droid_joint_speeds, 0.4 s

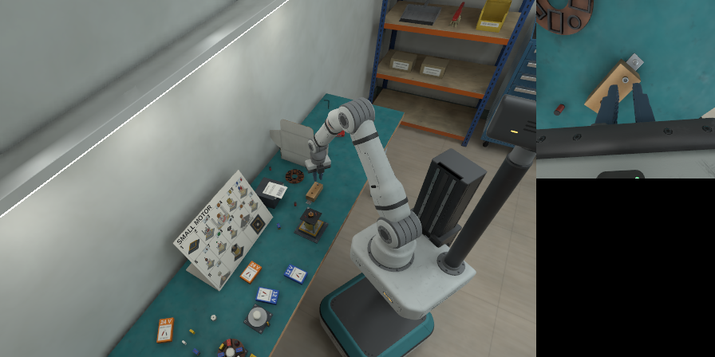R joints 94 39 110 0 31 12, 26 -504 85, 0 0 -100, -96 27 0, 18. Torso joints 545. Base. Camera 652 354 1273, -26 -62 -74, -86 50 -11

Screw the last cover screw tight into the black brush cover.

[0.00, 0.18, -0.01, 0.00, -0.17, 0.00, 0.84, 0.000, 0.000, 0.000, 0.000]
